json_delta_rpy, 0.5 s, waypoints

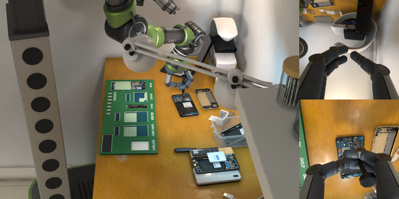R 407 -24 51, 14 0 -99, 99 -2 14, 0, tips 0 4 125, 12 -2 128, -12 3 128. L 439 165 302, 71 -29 -64, 35 94 -4, 4, tips 0 11 146, 12 -10 147, -12 -10 147. Base. Camera -116 -1398 1054, 23 78 -58, 96 -28 0

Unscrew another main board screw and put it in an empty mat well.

{"right": {"position": {"x": 10.1, "y": 14.0, "z": 0.5}, "rotation": {"roll": 0.1, "pitch": 0.1, "yaw": -76.7}, "thumb": {"thumb_x": 0.0, "thumb_y": 13.9, "thumb_z": -12.9}, "index": {"index_x": 0.0, "index_y": -14.9, "index_z": -9.9}, "middle": {"middle_x": 0.0, "middle_y": -11.7, "middle_z": -7.9}}, "left": {"position": {"x": -0.3, "y": -0.2, "z": 0.2}, "grip": 0.04, "thumb": {"thumb_x": 0.0, "thumb_y": 0.8, "thumb_z": 0.5}, "index": {"index_x": 0.0, "index_y": -0.5, "index_z": -0.1}, "middle": {"middle_x": 0.0, "middle_y": -0.1, "middle_z": 0.0}}, "base": {"forward": -0.1, "left": 0.0, "turn_left": 0.0}}
